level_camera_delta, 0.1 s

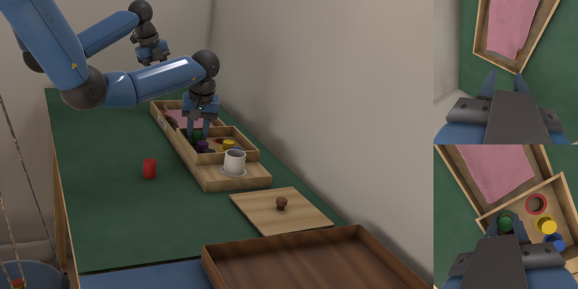R 0 513 1257, -1 95 30, 100 0 5, 31. L -134 451 1539, 32 94 12, -81 34 -48, 40. Base. Camera 563, 4 39 92, 99 -11 0

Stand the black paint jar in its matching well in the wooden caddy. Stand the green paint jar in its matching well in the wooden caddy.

R500505500500500500497 B500500500
